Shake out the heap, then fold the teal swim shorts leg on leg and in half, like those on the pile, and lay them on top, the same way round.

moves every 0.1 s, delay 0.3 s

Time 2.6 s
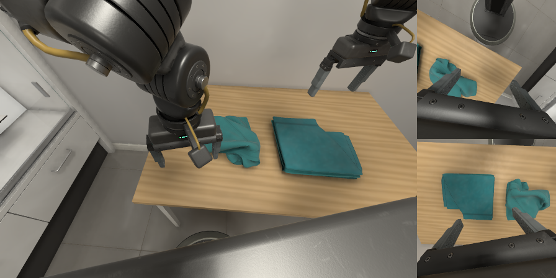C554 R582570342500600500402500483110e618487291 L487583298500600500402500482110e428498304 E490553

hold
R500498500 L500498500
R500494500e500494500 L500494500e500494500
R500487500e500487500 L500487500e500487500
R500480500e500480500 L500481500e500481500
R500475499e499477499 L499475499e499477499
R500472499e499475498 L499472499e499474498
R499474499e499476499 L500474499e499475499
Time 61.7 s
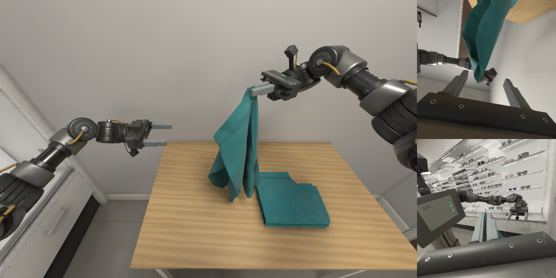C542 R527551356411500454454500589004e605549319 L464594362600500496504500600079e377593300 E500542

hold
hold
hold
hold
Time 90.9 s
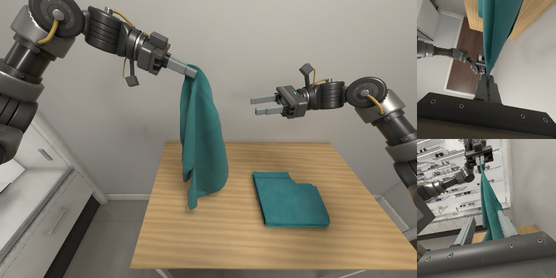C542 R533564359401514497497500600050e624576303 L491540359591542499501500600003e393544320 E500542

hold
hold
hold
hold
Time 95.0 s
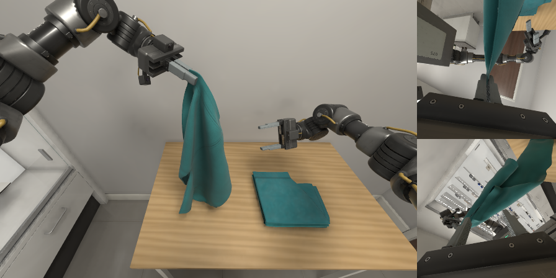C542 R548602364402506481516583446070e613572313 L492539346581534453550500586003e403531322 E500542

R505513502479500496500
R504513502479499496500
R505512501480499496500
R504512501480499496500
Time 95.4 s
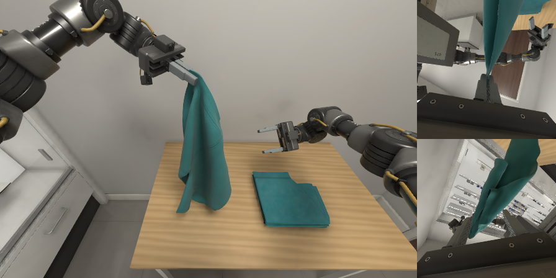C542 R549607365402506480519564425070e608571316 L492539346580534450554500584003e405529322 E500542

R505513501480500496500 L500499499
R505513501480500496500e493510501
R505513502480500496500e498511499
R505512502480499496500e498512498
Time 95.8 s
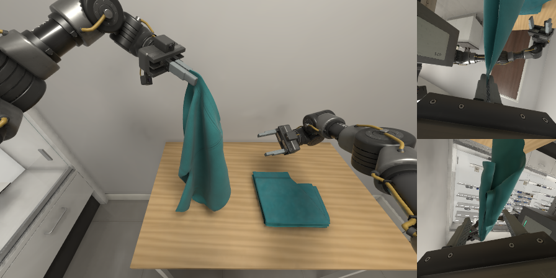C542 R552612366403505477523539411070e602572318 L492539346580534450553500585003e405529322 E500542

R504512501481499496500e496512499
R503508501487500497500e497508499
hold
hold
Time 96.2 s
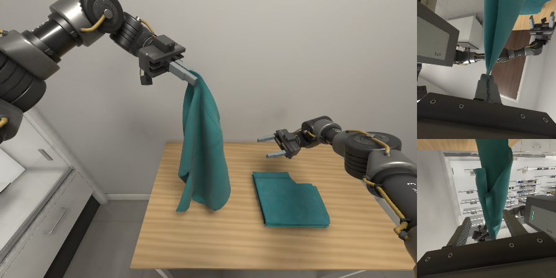C542 R553617367403503475525512404070e599577319 L492539346580534450553500585003e405529322 E500542

hold
hold
hold
L500499499
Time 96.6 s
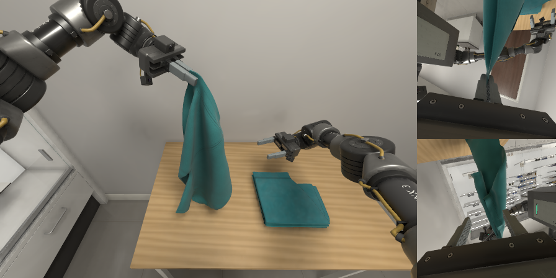C542 R554620367403503475525500403070e599579318 L492539346580534450553500585003e405529322 E500542

R500499500
hold
hold
hold
R500500500
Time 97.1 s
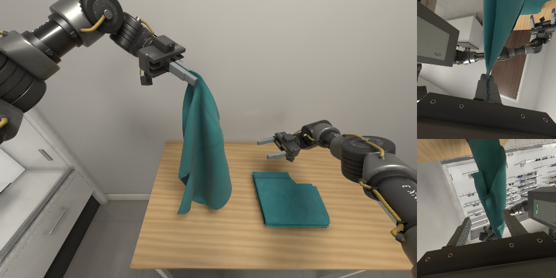C542 R554620367403503475525500403070e599579318 L492539345580534450553500585003e405529322 E500542

hold
hold
hold
hold
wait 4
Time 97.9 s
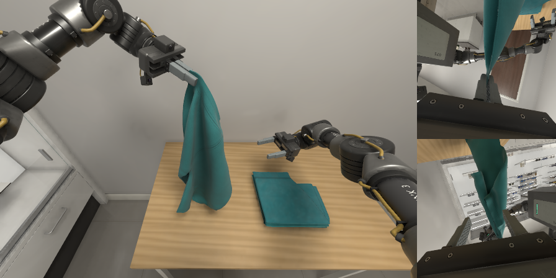C542 R554620367403503475525500403070e598579318 L492539345580534450553500585003e405529322 E500542

hold
hold
hold
hold
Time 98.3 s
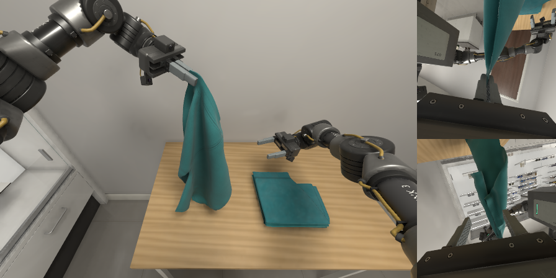C542 R554620367403503475525500403070e598579318 L492539345580534450553500585003e405529322 E500542

hold
hold
hold
hold
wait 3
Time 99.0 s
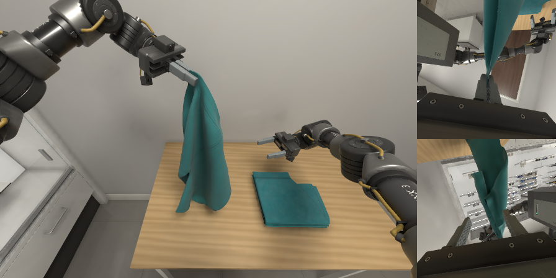C542 R554620367403503475525500403070e598579318 L492539345580534450553500585003e405529322 E500542

hold
hold
hold
hold
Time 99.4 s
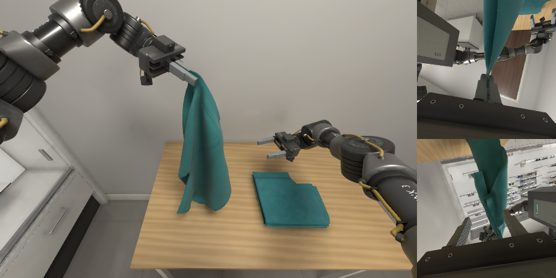C542 R554620367403503475525500403070e598579318 L492539345580534450553500585003e405529322 E500542

L501499499504502497500
L502499499508504494500
L502499499511506492500
L502499499511506491500
L502499499511505491500
L502500499511505491500
L501499500511505491500
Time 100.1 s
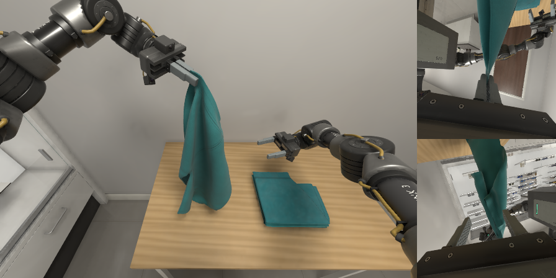C542 R554620367403503475525500403070e598579318 L493539345579534449556491582003e404529322 E500542

L501499500511505492500
L502499499511505492500
L503499499512506491500
L502499499511505491500
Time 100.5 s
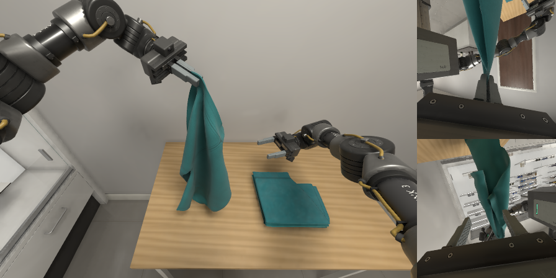C542 R554620367403503475525500403070e598579318 L494539345579532448560470574003e404530322 E500542

L502499500511505491500
L502499500511505491500
L502499500511505491500
L502499499511505491500
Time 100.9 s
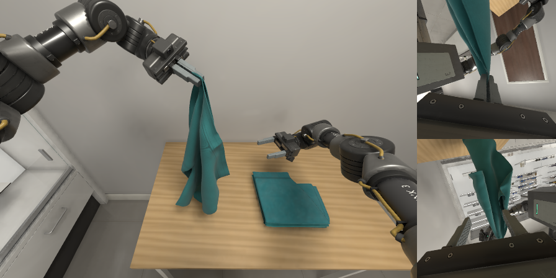C542 R554620367403503475525500403070e598579318 L495539345579531447561452563003e403530322 E500542

L502499499511505491500
L502499499511505491500
L502499499511504491500
L502499499511504491500
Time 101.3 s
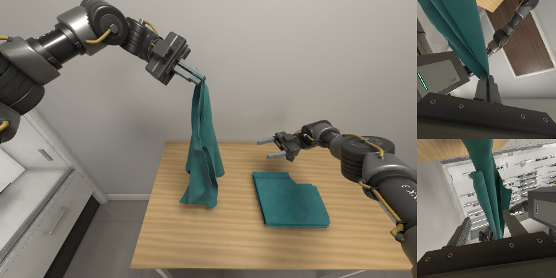C542 R554620367403503475525500403070e598579318 L495539345579529446558436551003e403530322 E500542

L501499500511505490500
L501499500511505490500
L502499500511504491500
L502499499511504491500
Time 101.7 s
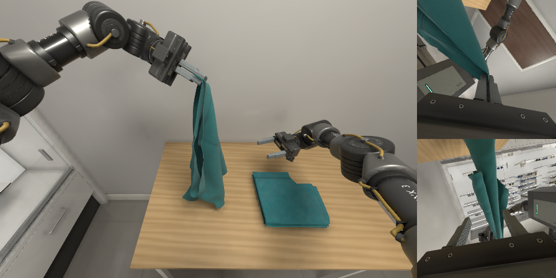C542 R554620367403503475525500403070e598579318 L496539345579528446552423537003e403531322 E500542

L502499499511504491500
L501499499507503494500
hold
hold
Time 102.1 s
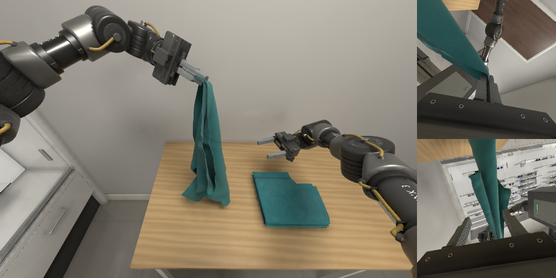C542 R554620367403503475525500403070e598579318 L497539345579526445544413521003e402531322 E500542

hold
hold
hold
hold
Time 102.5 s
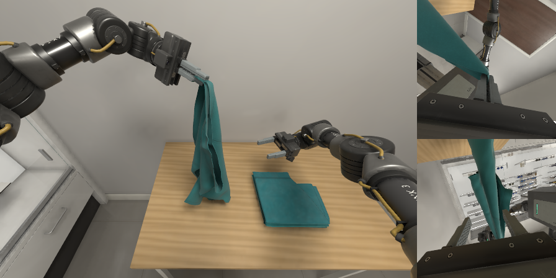C542 R554620367403503475525500403070e598579318 L497539345579526444540409514004e403531322 E500542

hold
hold
hold
hold
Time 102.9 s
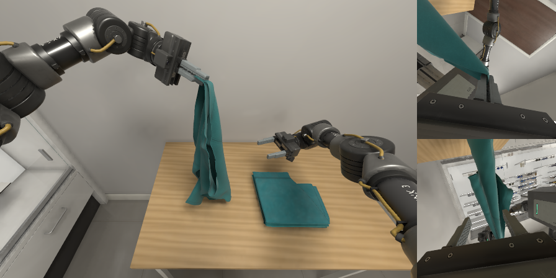C542 R554620367403503475525500403070e598579318 L497539345579526444540409514003e403532322 E500542

hold
hold
hold
hold
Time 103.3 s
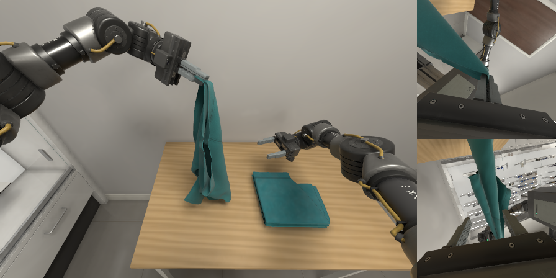C542 R554620367403503475525500403070e598579318 L497539345579526444540409514004e402532322 E500542

hold
hold
hold
hold
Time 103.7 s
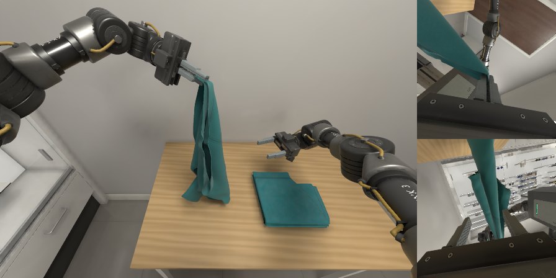C542 R554620367403503475525500403070e598579318 L497539345579526444540409514004e402532322 E500542

hold
hold
hold
hold
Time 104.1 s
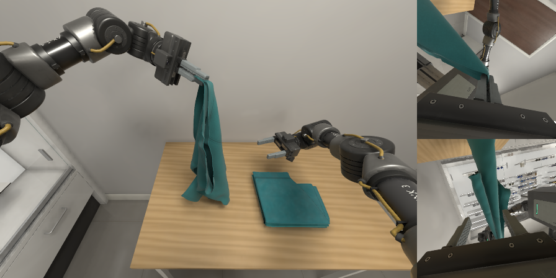C542 R554620367403503475525500403070e598579318 L497539345579526444540409514004e402532322 E500542

hold
hold
hold
hold
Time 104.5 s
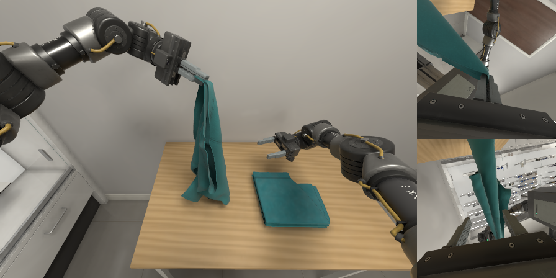C542 R554620367403503475525500403070e598579318 L497539345579526444540409514004e403532322 E500542

hold
hold
hold
hold
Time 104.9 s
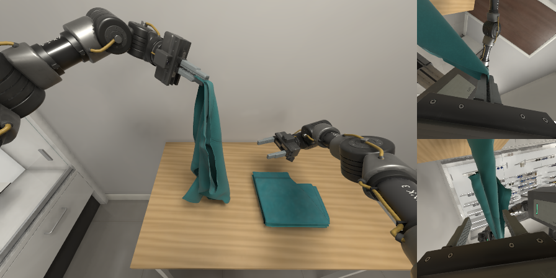C542 R554620367403503475525500403070e598579318 L497539345579526444540409514004e403532322 E500542

hold
hold
hold
hold
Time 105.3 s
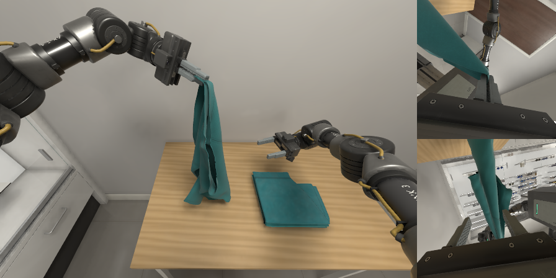C542 R554620367403503475525500403070e598579318 L497539345579526444540409514004e403532322 E500542

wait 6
R498501498500503501500 L501499503500496500500
R497502496500505502500e518503491 L501499505501491500500
R497504494500507503500 L501499507501488499500
R497503493500507503500 L501499506500488499500
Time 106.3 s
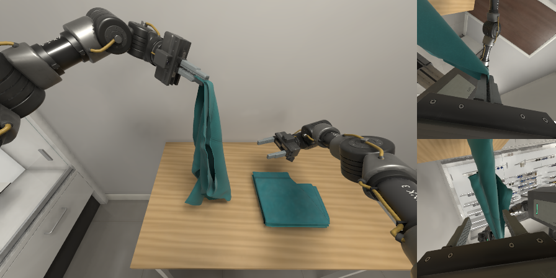C542 R554620367403503475525500403070e598579318 L497539345579526444540409514003e402532322 E500542

R496503493500507503500 L502499507500488500500
R497502494501507503500 L502499508500488500500
R497503495501507503500 L501500508500488500500
R497503494500507503500 L501500508500488499500
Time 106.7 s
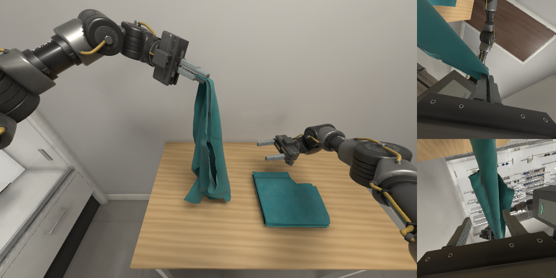C542 R553621365401499483517501401070e605581315 L498538347586526455537409519004e398535321 E500542

R496503494500507504500e514525480 L501499507500488499500
R497503493500507504500 L501499507500488499500
R497503494500507503500 L501499507500488500500
R498502494501507503500 L501500507500488500500
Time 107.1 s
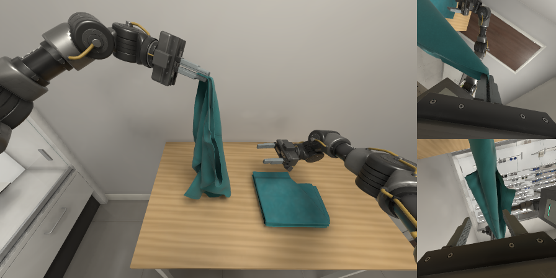C542 R551622363400495493507502400070e611587309 L499539351592526470534409525003e393539319 E500542

R497502494501507503500 L500499507501488500500
R498502494500507504500 L500499508501488500500
R498503494500507504500 L500499508500488499500
R498503495500508504500 L500499507500489499500
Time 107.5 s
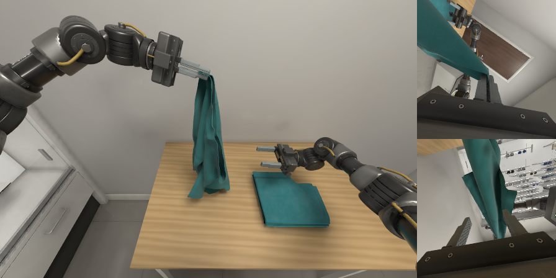C542 R550623361400492501499502400070e615598300 L499538353595526483530409530004e389541318 E500542

R497503495501508503500 L500500507500488500500
R497503494501508503500 L500499507500488500500
R498502494500507504500 L500499507500488500500e494497496
R498503494500507504500 L500499508501488499500
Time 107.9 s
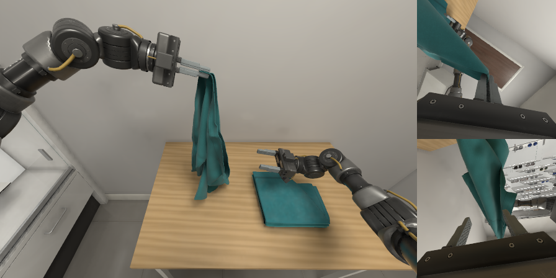C542 R549624359402486512488503401070e616610289 L499539357597526501524409535004e386543316 E500542

R498503494500507504500 L500499508501488500500
R497503494500507503500 L499500508500488500500
R497503494500507504500 L499499507500488500500
R498503494501507504500 L499499507500488500500
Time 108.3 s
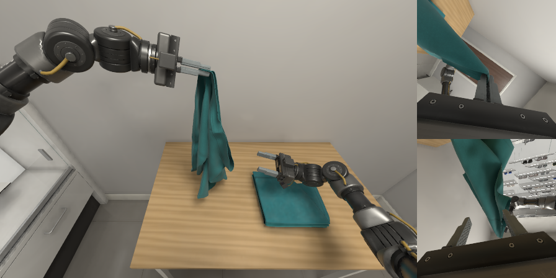C542 R548625357404483520479502402070e615620279 L499538360595526514519409538004e384542315 E500542

R498503494501508504500 L499499507501488500500
R498503494500508503500 L499499507501488500500
R497503494500507503500 L500500507500488500500
R498503494500507503500 L499499507500489499500
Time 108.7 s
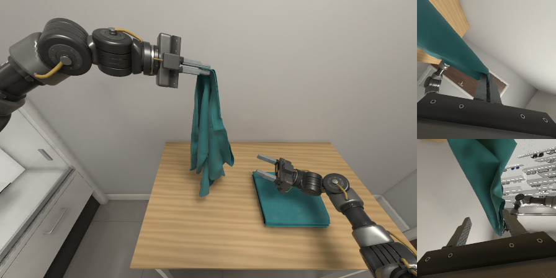C542 R547626355407478529470501405070e612627270 L499539363592526530513409540004e383542315 E500542

L500499504500493499500
R499501498500502501500 L500499501501497500500
L500499500
hold
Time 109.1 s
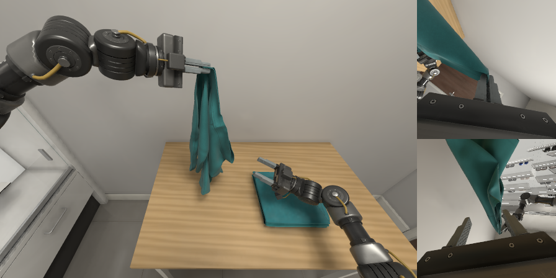C542 R546628353412474539459500409070e608633261 L499539366585526545506409542004e384540315 E500542

hold
hold
hold
hold
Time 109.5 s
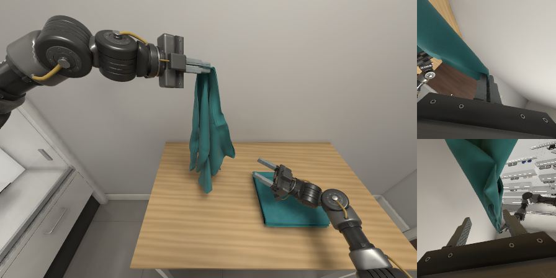C542 R546628352413473541457500410070e607634260 L499539367584526548505409542004e385540315 E500542

hold
hold
hold
hold
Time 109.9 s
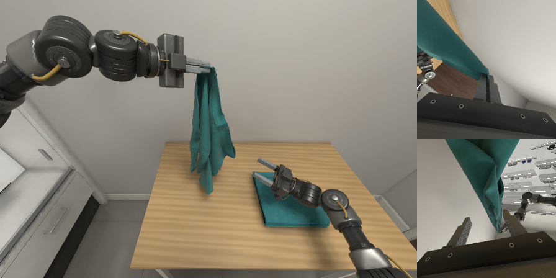C542 R546628352413473541457500410070e607634260 L499539367584526548505409542004e385540315 E500542

hold
hold
hold
hold
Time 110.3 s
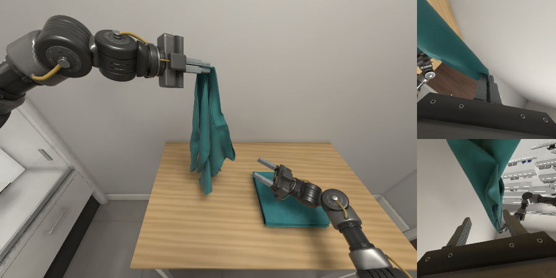C542 R546628352413473541457500410070e607634260 L499539367584526548505409542004e385540315 E500542

hold
hold
hold
hold
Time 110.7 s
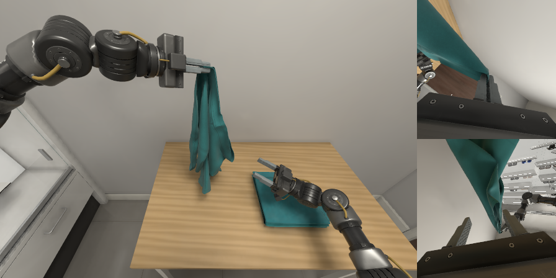C542 R546628352413473541457500410070e607634260 L499539367584526548505409542004e385540315 E500542

hold
hold
hold
hold
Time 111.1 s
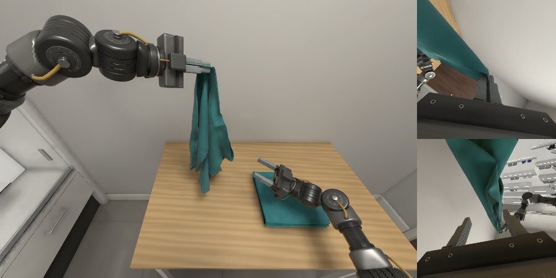C542 R546628352413473541457500410070e607634260 L499539367584526548505409542004e385540315 E500542

hold
hold
hold
hold
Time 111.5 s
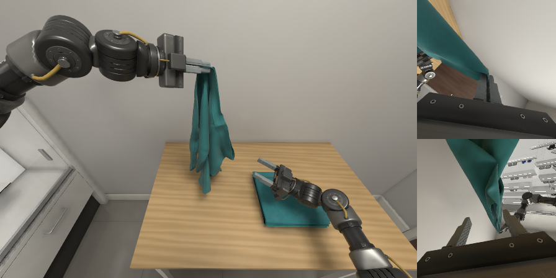C542 R546628352413473541457500410070e607634260 L499539367584526548505409542004e385540315 E500542

hold
hold
hold
hold
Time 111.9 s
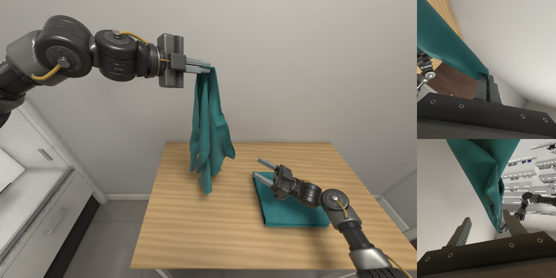C542 R546628352413473541457500410070e607634260 L499539367584526548505409542004e385540315 E500542

hold
R499499500
R492497501500502500500
R485494503500504500497
R479493503500506501500
R479492504500506501500
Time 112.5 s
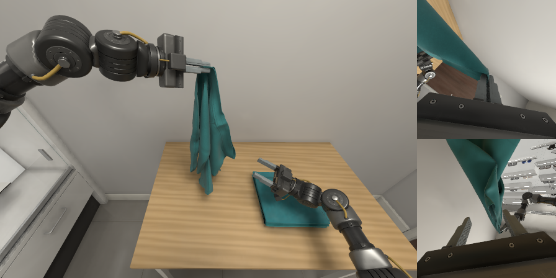C542 R546628352413473541457500410070e607634260 L499539367584526548505409542004e385540315 E500542

R479493504500506500497
R480492504500506500500
R479493504500506500500
R480493504501506500500
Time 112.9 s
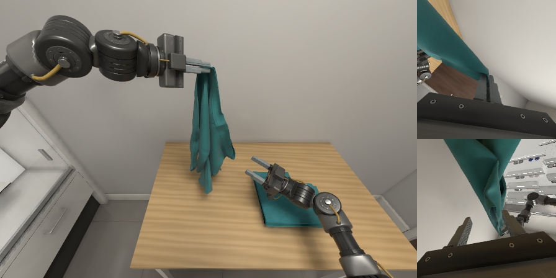C542 R538625354416472547451500413066e601638257 L499539367584526548505409542004e385540315 E500542

R481493506501504500500
R483494508500502500496
R485494510
R485495510
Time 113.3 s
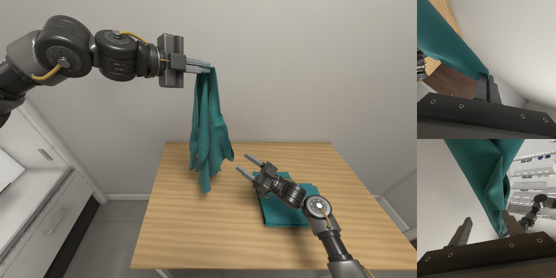C542 R531623356420472553445500417066e593642255 L499539367584526548505409542004e384540315 E500542

R485494509
R485495509
R485495509
R485495509500500500497
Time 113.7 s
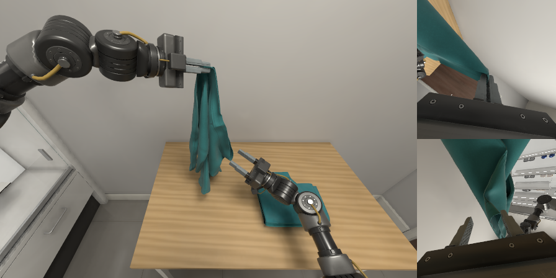C542 R524620360421472554444500417062e588642258 L499539367584526548505409542004e384540315 E500542

R490496506
R497498503
hold
hold
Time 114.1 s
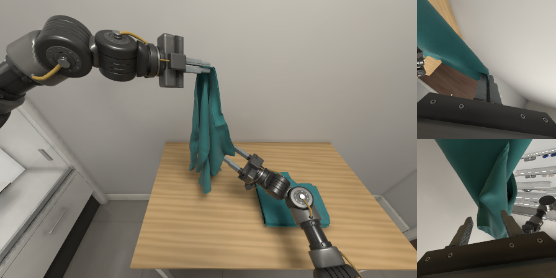C542 R518619363421472554444500417059e584642263 L499539367584526548505409542004e385540315 E500542

hold
hold
hold
hold
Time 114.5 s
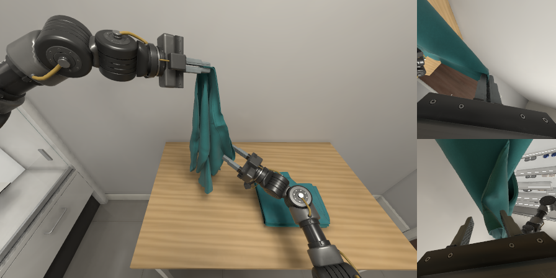C542 R518618364421472554443500417059e583642264 L499539367584526548505409542004e384540315 E500542

hold
hold
hold
hold
hold
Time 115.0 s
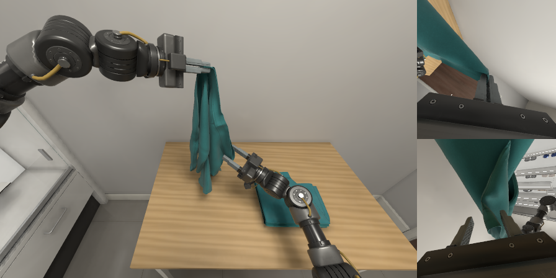C542 R518618364421472554443500418059e583642264 L499539367584526548505409542004e385540315 E500542

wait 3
R500500499500500500486
hold
R499499499
hold
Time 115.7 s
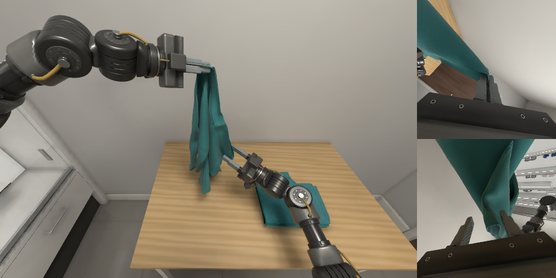C542 R518618364421472554443500418059e583642264 L499539367584526548505409542004e385540315 E500542

hold
R500500500500500500485
hold
R500499499
